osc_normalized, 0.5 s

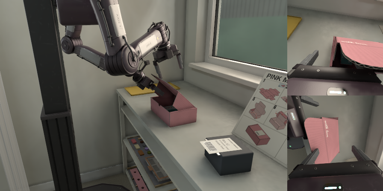R 436 1 243, 31 0 -95, 95 2 31, 110. L 405 106 116, 74 1 -67, 4 -100 3, 110. Base. Camera -40 -933 477, 31 89 -32, 94 -34 -3

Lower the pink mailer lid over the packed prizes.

[-0.003, 0.000, 0.001, 0.001, 0.004, 0.000, -1.00, -0.036, 0.383, 0.232, 0.366, 0.160, -0.371, -1.00, 0.000, 0.000, 0.000]
